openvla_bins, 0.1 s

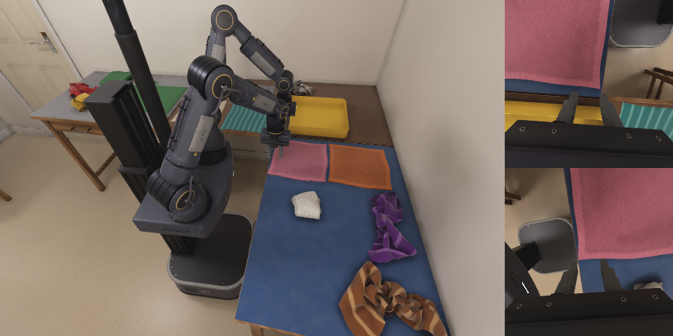R 95 -56 1001, 5 69 72, 97 12 -19, 37. L 142 -202 1137, 4 69 72, -98 -12 18, 36. Base. Camera 1589, -5 -69 -72

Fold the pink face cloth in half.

128 128 128 128 128 128 85 128 128 128 128 128 128 83 128 128 128
